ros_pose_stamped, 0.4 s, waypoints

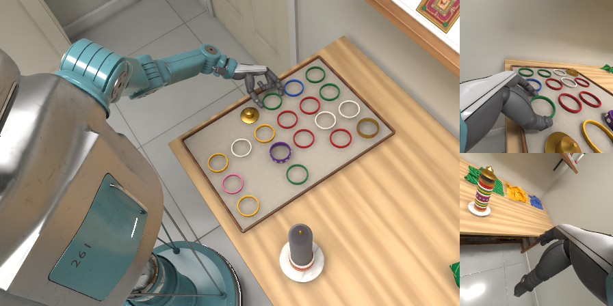R 526 -316 306, 0 0 -100, 99 15 0, 96, tips 15 -12 123, 21 106 124, 4 106 125. L 195 603 17, 65 -46 -60, -58 -81 -1, 36, tips 17 -11 125, 16 -80 126, 6 -44 65. Base. Camera 536 -84 1119, -31 38 -87, 91 38 -15
right_pose: {position: {x: 0.5262, y: -0.3165, z: 0.3055}, orientation: {x: 0.650, y: 0.760, z: 0.000, w: 0.001}}
right_gripper: {position: 0.0960}
right_thumb: {thumb_x: 0.0150, thumb_y: -0.0120, thumb_z: 0.1231}
right_index: {index_x: 0.0212, index_y: 0.1056, index_z: 0.1243}
right_middle: {middle_x: 0.0040, middle_y: 0.1063, middle_z: 0.1253}
left_pose: {position: {x: 0.1949, y: 0.6033, z: 0.0165}, orientation: {x: 0.851, y: -0.276, z: 0.426, w: 0.134}}
left_gripper: {position: 0.0361}
left_thumb: {thumb_x: 0.0170, thumb_y: -0.0110, thumb_z: 0.1245}
left_index: {index_x: 0.0158, index_y: -0.0804, index_z: 0.1256}
left_middle: {middle_x: 0.0062, middle_y: -0.0438, middle_z: 0.0654}
base: {forward: 0.0000, left: 0.0000, turn_left: 0.000}

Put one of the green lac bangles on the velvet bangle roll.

right_pose: {position: {x: 0.5264, y: -0.3160, z: 0.3056}, orientation: {x: 0.650, y: 0.760, z: -0.001, w: 0.001}}
left_pose: {position: {x: 0.2029, y: 0.5879, z: 0.0468}, orientation: {x: 0.849, y: -0.286, z: 0.422, w: 0.141}}
left_gripper: {position: 0.0215}
left_thumb: {thumb_x: 0.0153, thumb_y: -0.0167, thumb_z: 0.1244}
left_index: {index_x: 0.0152, index_y: -0.0737, index_z: 0.1252}
left_middle: {middle_x: 0.0062, middle_y: -0.0438, middle_z: 0.0658}
